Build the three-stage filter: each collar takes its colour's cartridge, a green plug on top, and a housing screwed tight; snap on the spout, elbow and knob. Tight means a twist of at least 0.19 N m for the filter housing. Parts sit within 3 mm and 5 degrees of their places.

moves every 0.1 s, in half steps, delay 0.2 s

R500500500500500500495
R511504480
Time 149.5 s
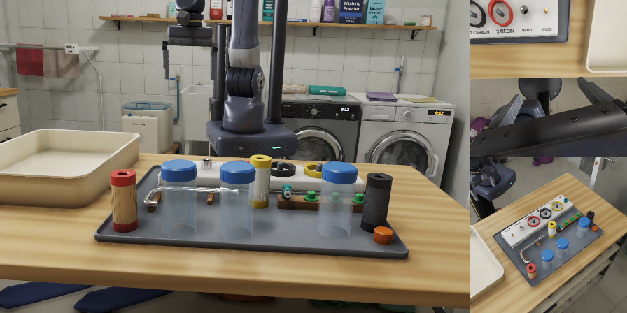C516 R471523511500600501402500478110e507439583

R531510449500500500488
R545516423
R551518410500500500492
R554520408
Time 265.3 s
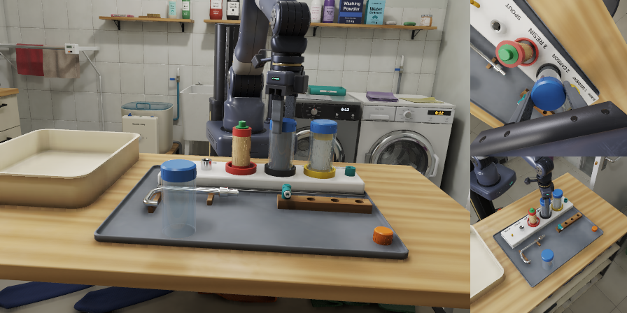C516 R528546462499600500563500577058e517454539

R499500501500538500500
R499498501500526500500
R499498501500518500500
R499498501500512500500
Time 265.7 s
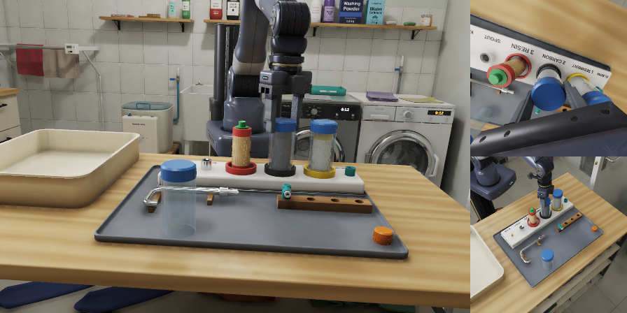C516 R528546463499600500587500550058e517454539

hold
R499498501500504500497
R499498501500502500497
hold
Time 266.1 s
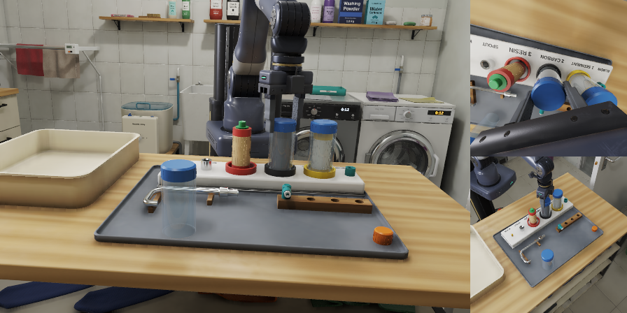C516 R528546463499600501589500545057e517454539

hold
R499498501500510500496
R499498501500516500500
R499498501500516500500
R499500501499514499500
hold
R499500501500508500500
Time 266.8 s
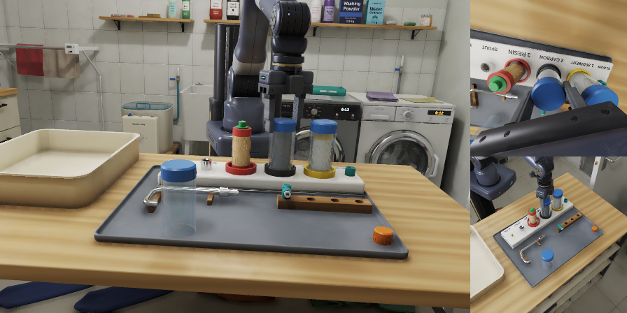C516 R528546463499600501592500540057e517454539

hold
hold
R499498501500504500512
hold
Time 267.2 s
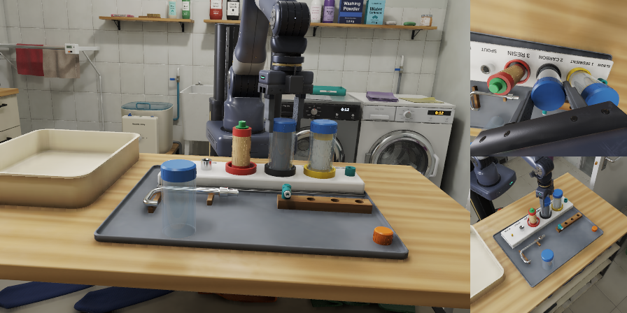C516 R528546463499600501592500538057e517454539

hold
hold
hold
hold
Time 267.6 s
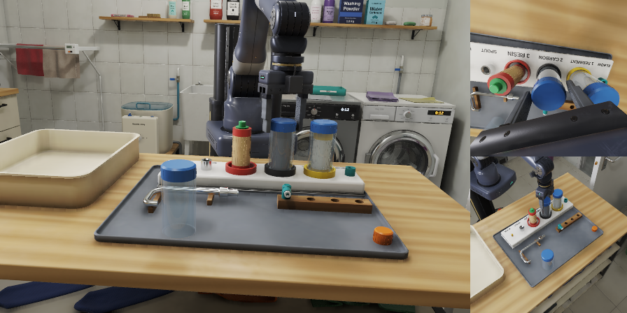C516 R528546463499600501593500537069e517454539

R499464501
R494434497
R476438476497490500500
R457464452496476501500
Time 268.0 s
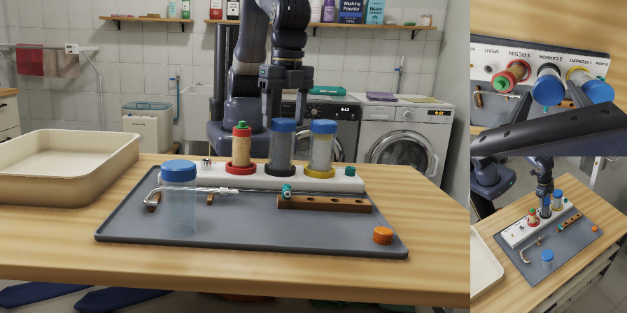C516 R527539462499600500593500537069e517453541

R450490443493456504500
R451504444490436507503
R453508445489428509500
R451510447487426510500
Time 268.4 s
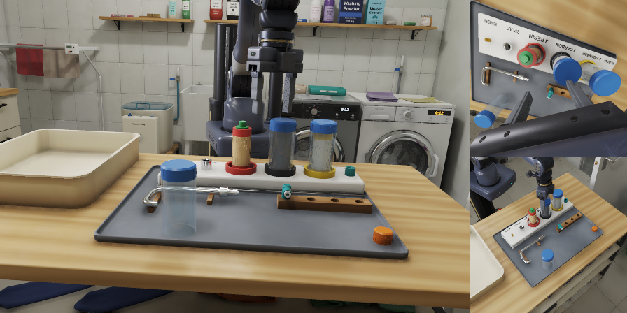C516 R518535450497600495577505564072e514456535

R453510445487426513500
R453508445489426514500
R453508445490426516500
R450508445490426518500
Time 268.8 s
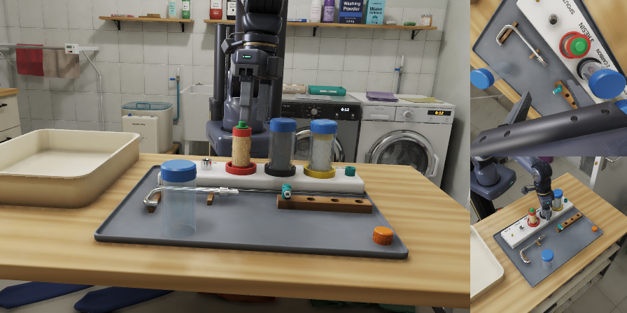C516 R508537438495599485531516594072e511461530

R451508447490426521500
R451508447492426523503
R453506445493428524500
R453508445492428526500
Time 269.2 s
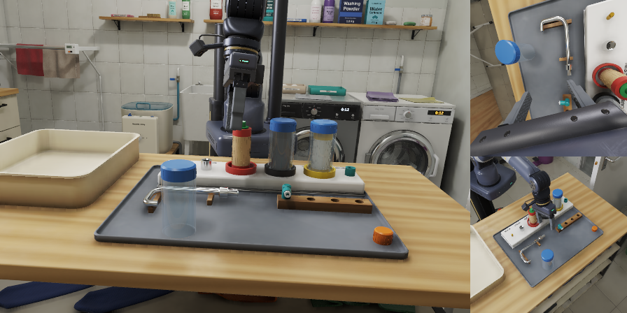C516 R499539427492597476481522596072e508465525

R453508445492428528500
R453506448493430530500
R451506447495430531500
R454506447495434531500
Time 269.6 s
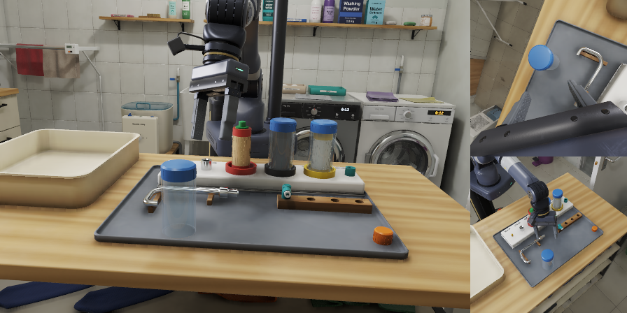C516 R488541413488593465426516565075e503474517

R457506452496448527500
R464506462497464520500
R480502478499482510500
hold
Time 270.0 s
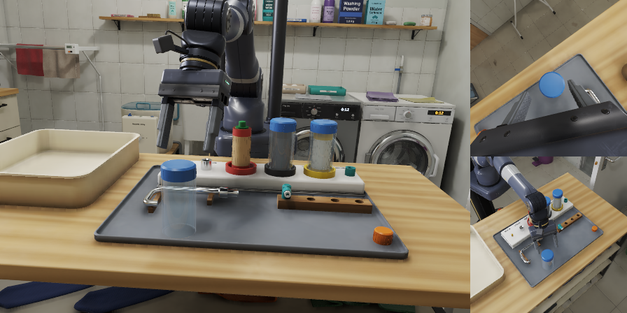C516 R479543402486590458405500531075e499484511

hold
hold
hold
hold
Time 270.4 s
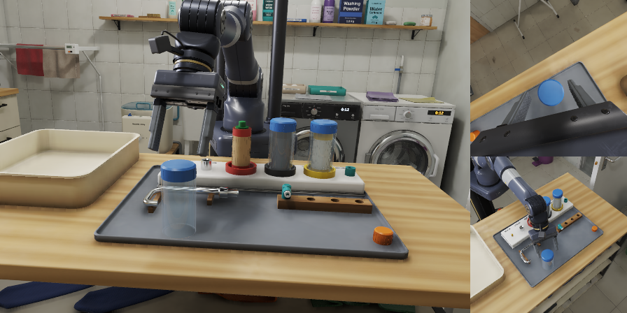C516 R478543401486589457404499529075e498486510

R499520501
R499542501
R499550501
R500542503
R500524503
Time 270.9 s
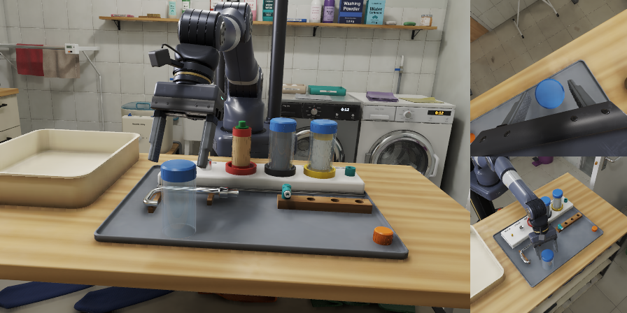C516 R478549401486589457404499529075e498487510

R500508503
hold
R501498501499500501460
R501498501499500501460
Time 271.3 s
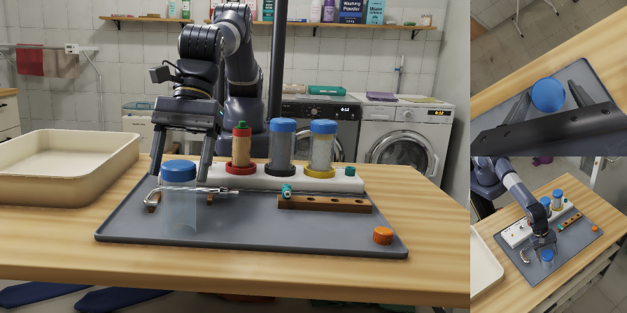C516 R478554401486589457404499529075e498488509

R500498503499500499460
R499498501499500499460
R499498501500500500490
R500498503500500500490
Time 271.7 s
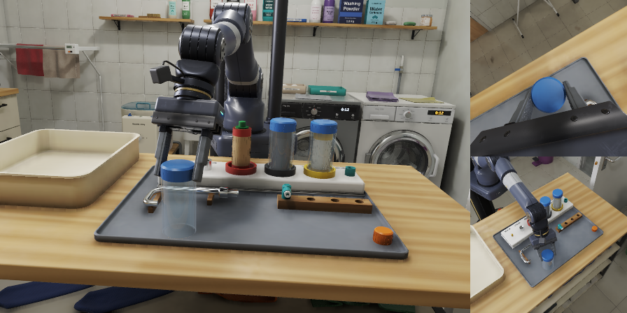C516 R478554401486589456404500529057e498487509

R500498503500500500490
hold
hold
hold
hold
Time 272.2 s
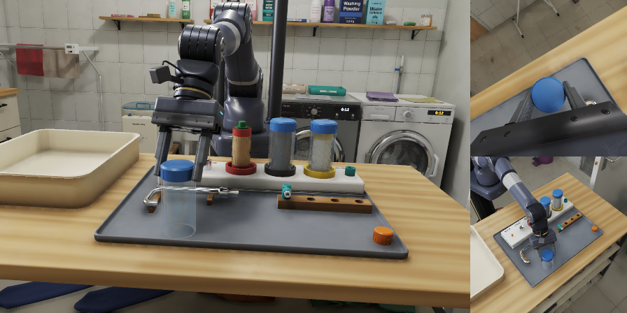C516 R478554401486589457404500529057e498487509

R501462507
R507428515500498500500
R516412535504482501500
R526420553510464501500
R533426569508452500500
R538436579508448500500
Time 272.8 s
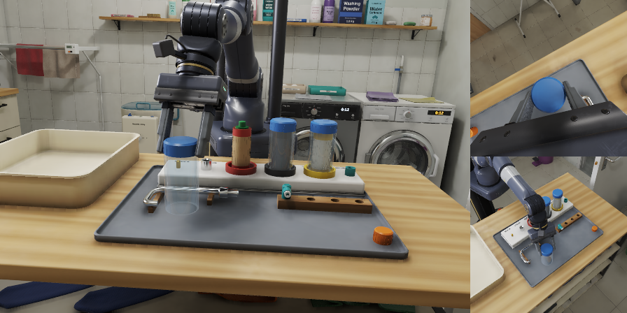C516 R479543405488590457403499524057e499480513

R540444584507446499500
R543450587507446499500
R545456591504444499500
R543458590503444497500
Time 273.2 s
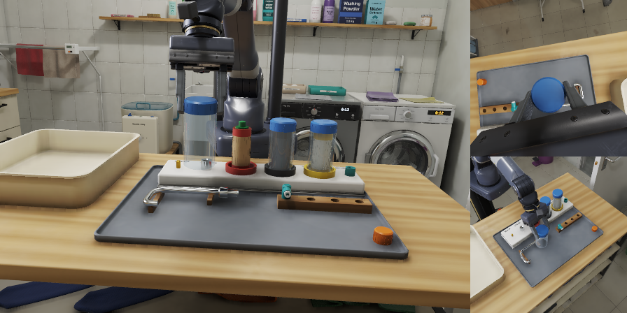C516 R488527423506592462402498481057e500461530

R542458592499446496500
R543458593497446494500
R545458594496446496500
R542462589494446494500
